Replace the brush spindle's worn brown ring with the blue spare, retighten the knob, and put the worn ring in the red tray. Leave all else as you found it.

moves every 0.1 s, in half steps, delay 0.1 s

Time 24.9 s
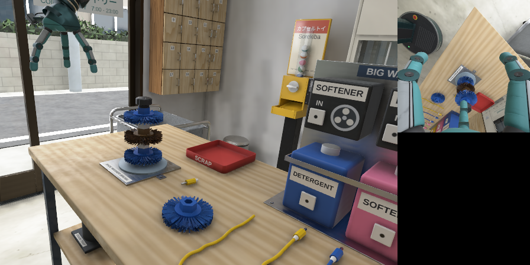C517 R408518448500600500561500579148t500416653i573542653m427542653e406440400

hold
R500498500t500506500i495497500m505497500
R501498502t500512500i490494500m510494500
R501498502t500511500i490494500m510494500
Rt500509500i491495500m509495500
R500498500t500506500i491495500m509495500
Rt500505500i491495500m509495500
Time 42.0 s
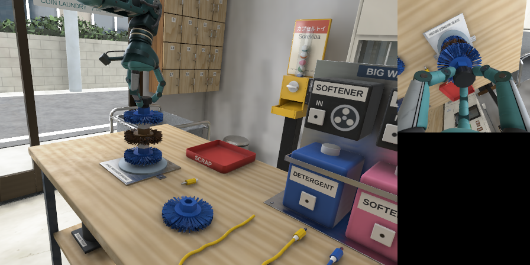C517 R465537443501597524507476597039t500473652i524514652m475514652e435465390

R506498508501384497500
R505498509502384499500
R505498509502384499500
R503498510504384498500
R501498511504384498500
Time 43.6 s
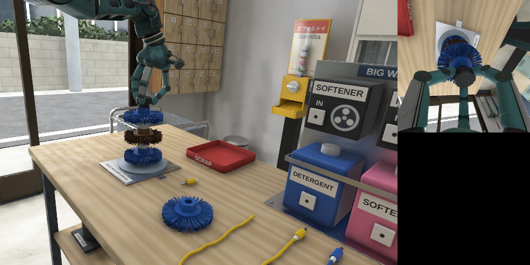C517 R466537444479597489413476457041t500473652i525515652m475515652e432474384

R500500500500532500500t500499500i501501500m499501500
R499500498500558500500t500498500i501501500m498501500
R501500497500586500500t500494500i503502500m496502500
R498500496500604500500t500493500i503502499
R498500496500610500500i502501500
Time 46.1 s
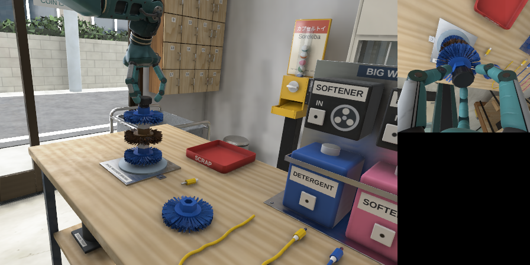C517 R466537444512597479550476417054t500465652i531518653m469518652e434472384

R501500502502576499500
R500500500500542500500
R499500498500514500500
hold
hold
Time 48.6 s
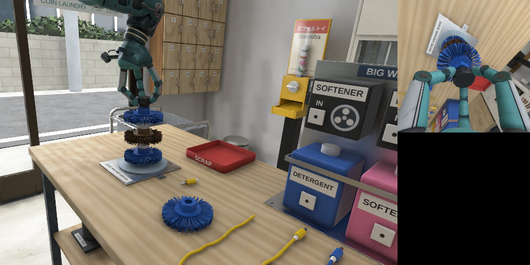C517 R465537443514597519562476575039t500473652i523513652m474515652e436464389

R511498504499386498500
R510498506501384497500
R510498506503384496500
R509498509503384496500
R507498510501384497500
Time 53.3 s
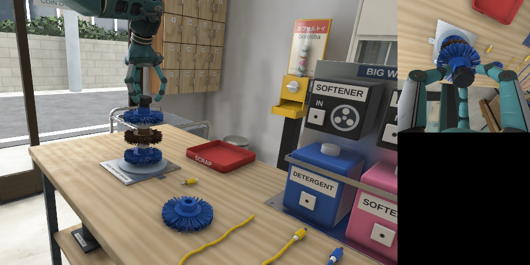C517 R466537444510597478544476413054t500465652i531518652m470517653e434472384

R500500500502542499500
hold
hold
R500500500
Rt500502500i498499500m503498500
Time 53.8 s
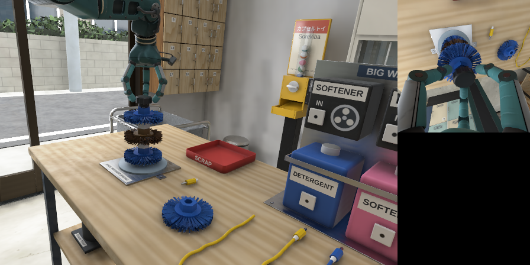C517 R466537444503597477511477403054t500465652i531518652m470517653e433474383

Rt500504500i496498500m505497500
hold
Rt500504500i496498500m505497500
Rt500504500i496498500m500500499
R500500500500498500500t500504500i496498500m500500499
R501500502500492500500t500504500i501500500
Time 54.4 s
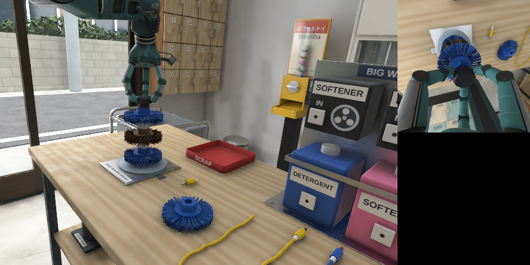C517 R465537444503597477511477403044t500471652i526515652m473516653e433474383

R500500500498470501500t500503499i495497498m507496498
R497500499498442501500t500510496i484491493m518490493
R498500496500414500500t500518492i475486487m527484487
R498498496500394500500t500520491i473485486m529484485
R500498496500386500500
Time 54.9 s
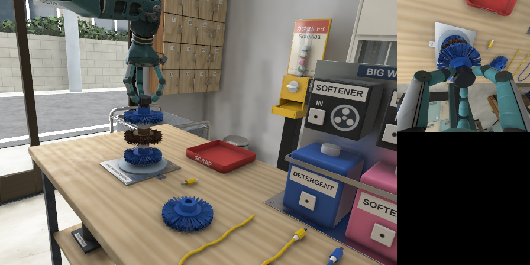C517 R465537444512597479549476416040t500474652i524514652m474515652e434473384

R500498496500384500500i474486486
R502498495500384500500t500518492
R504498496500386500500i474486486
R507498496497386499500
R508498498499386498500
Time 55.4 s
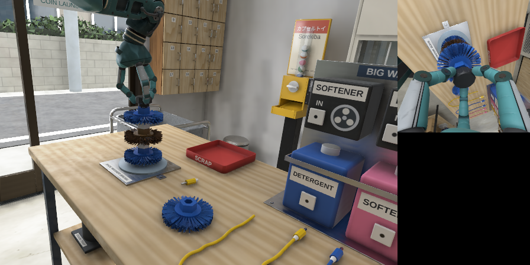C517 R465537444524597501597476504039t500474651i524514652m474515652e436468387

R508498498500384500500
R509498500499384498500
R510498502499386498500i474487486
R511498504501386497500
R512498505501384497500i474487486
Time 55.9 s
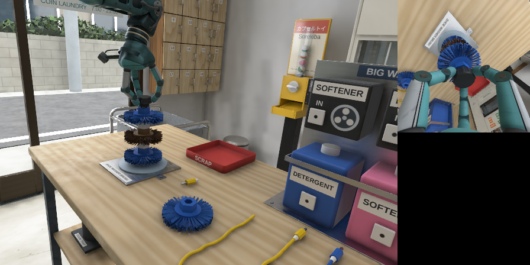C517 R465537443510597521543477587039t500474651i524514652m474515652e436464390

R510498506501384497500i474487487
R509498509502384499500i474487486
R507498510502384499500i474487486
R505498511503384496500i474487486
R504498512504384498500i474487486
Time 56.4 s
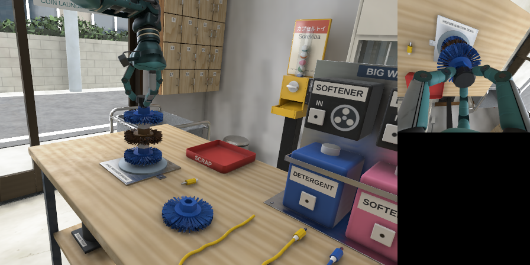C517 R466537443485597518443476579039t500474651i524514652m474515652e434467389

R504498512502384499500i474487486
R502498513502384499500i474487486
R499496512504384498500i473487486
R498494510504386500500i473487486
R497492508503402501500i473487486
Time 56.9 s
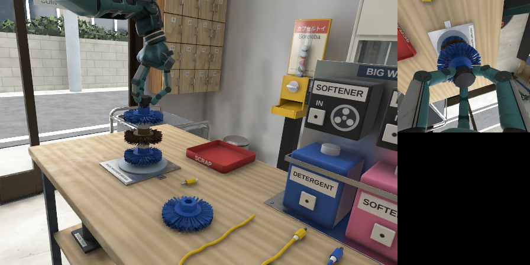C517 R466537443476597495404476487039t500474651i524514652m474515652e432473385

R497490508502422499500i473487486
R496490506502454499500i473487486
Ri473487486
R499492503503498501500i473487486m527485486
Ri473487486m527485486
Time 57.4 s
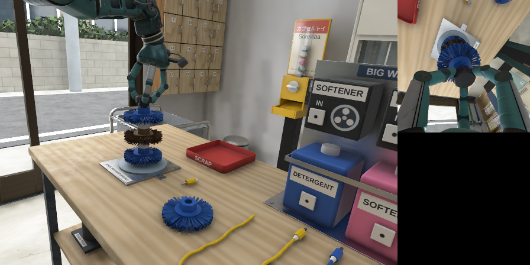C517 R466536444483597483427476436040t500474651i524514652m474515652e432475384

Ri473487486m528485486
Rt500514494i479490490m521488490
Rt500505498i492496497m508496497
R497492504500502500500t500499500i501500500m499500500
Rt500499500
R499494503500508500500t500499500i501501500m499501500
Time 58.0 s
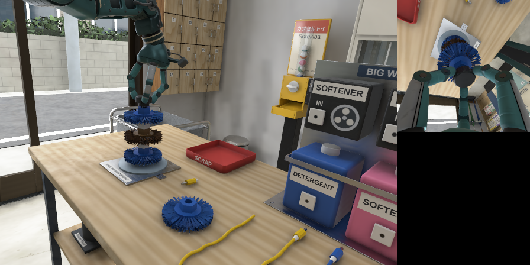C517 R466536444483597484427476436043t500472652i526515653m473516653e432475384

R500500500500532500500t500498500i501500500m498501500
R499506498500560500500t500495500i503502499m496502500
R500506496500586500500t500495500i503502499m497502500
R501502497500602500500t500496501
R501500497500610500500t500497501i501501500
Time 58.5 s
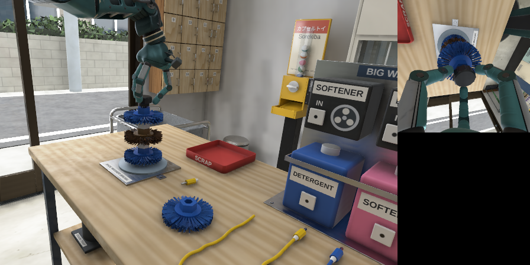C517 R466536444477597495405476480052t500467652i530517652m470517653e432474385

R500498496500612500500
R498500496500612500500
R497500499499612498500
R497500499499612498500
R497500499500612500500
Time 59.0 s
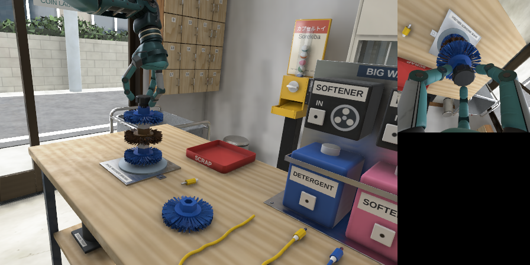C517 R466536444484597518435476572054t500465653i531518652m469518653e433469388

R499498498500612500500
R499498498500612500500
R497500499500612500500
R497500499500612500500
R498498501500612500500
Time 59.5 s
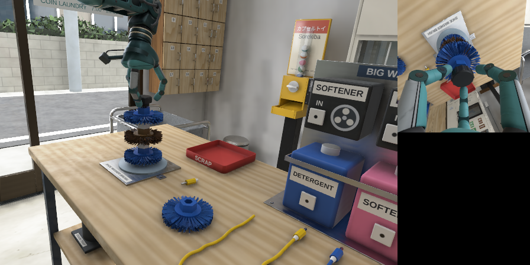C517 R465536444508597523531476592054t500465653i531518652m469518653e435464390

R499500503501612502500
R501500502501612502500
R501500502500612500500
R499500503500612500500
R499500503500612500500
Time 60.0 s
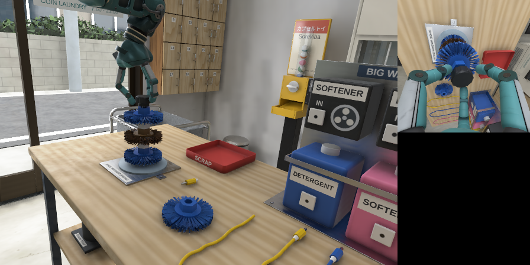C517 R465536444524597504595476518054t500465653i531518652m469518653e436465389

R501500502500612500500
R503500501502612499500
R503502501502612499500
R503500501500610500500
R501498502500596500500
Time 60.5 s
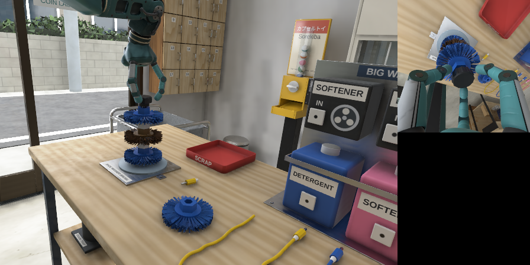C517 R466536444516597482563476426054t500465653i531518652m469518653e435471385

R501500502502574499500
R500502500502542499500
R500500500500514500500
hold
hold
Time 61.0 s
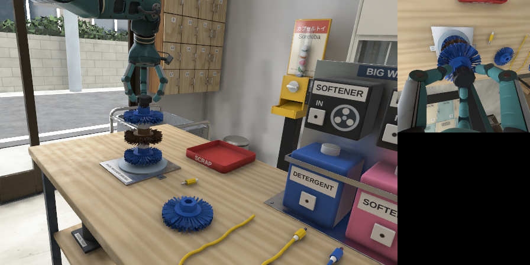C517 R466536444506597477523476406054t500465653i531518652m469518653e434474384

Rt500503500i498499500m503498500
Rt500505500i496498500m505497500
Rt500505500
R500500500500498500500t500505500i496498500m501499500
R500500500t500505500i496498501
R500500500500494500500t500505500
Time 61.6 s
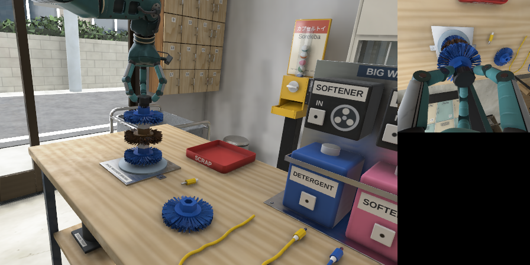C517 R465536444506597477525476406045t500471653i527515652m472516653e434473384

R499500498500470500500t500500499i499499500
R499500498500440500500t500508497i490494496m512493496
R498500496500412500500t500517493i480489490m522487490
R498498496500394500500t500523490i474485485m529483485
R500498496498388501500
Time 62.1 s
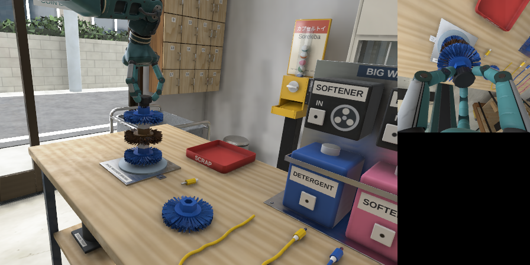C517 R465536444517597483568476430040t500473652i524514652m473516652e434472384

R502498495498386501500
R504498494500384500500
R506498495500384500500i476486487
R507498496499386498500
R508498498499386498500
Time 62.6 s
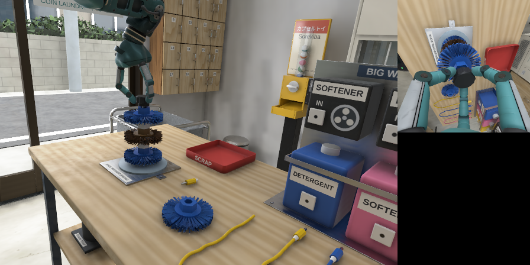C517 R464536444522597507593477527040t500474652i523513652m473516652e436467388

R511498499499386498500
R512498501501384497500
R513498503501384497500
R512498505501384497500
R511498508501384497500
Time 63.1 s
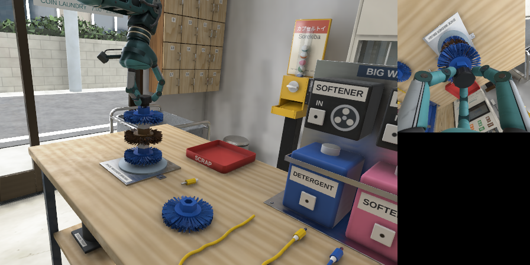C517 R465536443504597523520477595040t500474652i523514652m473515652e435464390

R511498508502386499500
R510498511502386499500
R508498512503384496500
R506498512504384498500
R505498513504384498500
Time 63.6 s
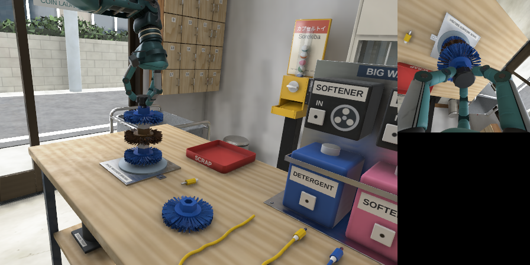C517 R466536442481597514426476563040t500474652i524514652m473515652e433468388

R502498513504384498500
R497498513504384498500i474486486m527483485
R499496512503384501500
R496496511503388501500i475487486m527483485
R496494509503402501500
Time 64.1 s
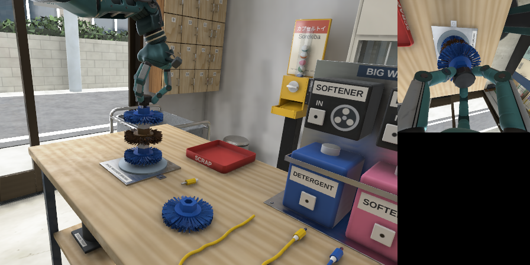C517 R466536443477597490410475464040t500474652i524514652m473515652e432473385

R496494506503422501500i475487486m527483485
R496494504504454500500i475487486m527483485
Rt500520491i475487486m527483485
Ri475487486m527483485
R499498503500502500500i475487486m527483485
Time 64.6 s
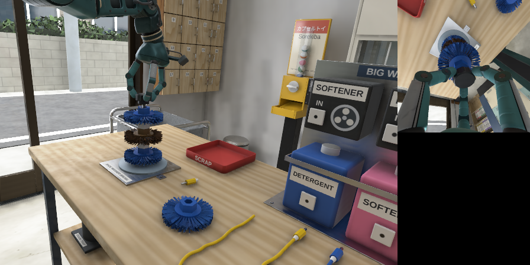C517 R466535444485597482437476426039t500474652i523514652m473515652e432475383

Ri475487487m527483485
Ri475487487m527483486
R498496501i475487487m527483485
R497478499504500498500i475487487m527483485
R494460492506502495500i475487487m527483486
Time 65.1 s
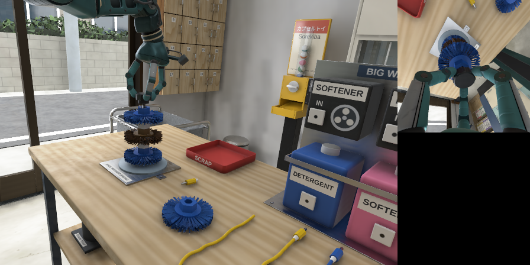C517 R466534444485597482437476426039t500474652i523513652m473515652e432475384

R481458463506506495500i475488487m527483486
R469470430505508497500i475488487m527483486
R461490410502510499500i475488486m527483485
R458506405500512500500i475488486m527483485
R457518407498512501500i475488486m527483485
